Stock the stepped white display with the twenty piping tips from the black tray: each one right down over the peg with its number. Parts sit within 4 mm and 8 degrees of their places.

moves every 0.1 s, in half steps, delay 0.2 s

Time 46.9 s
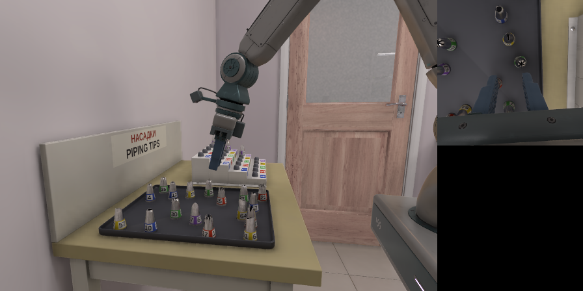C509 R497539394474597505516500599033e571424363

R469522390500504500500
R473522406
R479520428498502500500
R488514460
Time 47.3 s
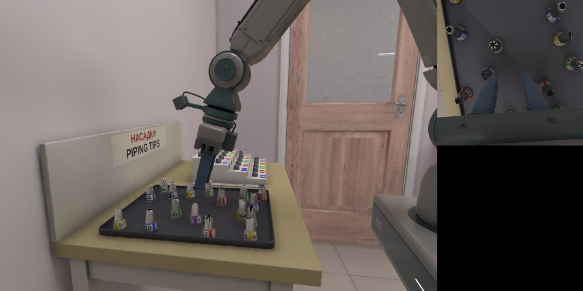C509 R490543372474596505518499598033e566424354

hold
R500500498500500500500
hold
hold
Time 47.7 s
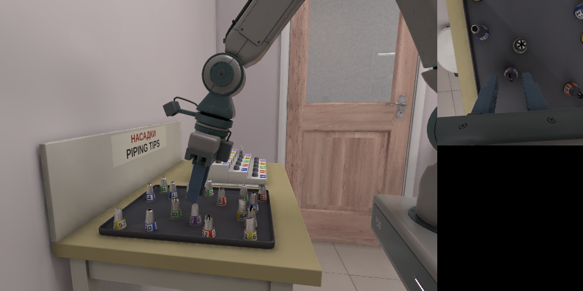C509 R488545364474597505519500598033e563425350

R498526502
R498552502
R500558502
R500538500
R502518500
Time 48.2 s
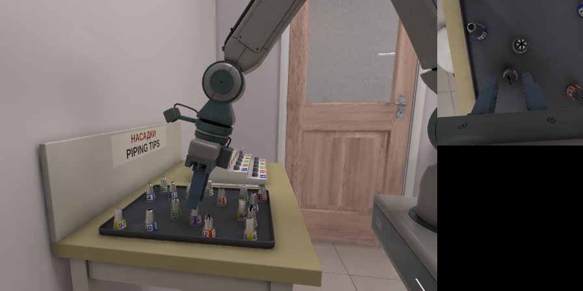C509 R488550365474597505519500598033e559427351

hold
hold
hold
R500498500500500500483
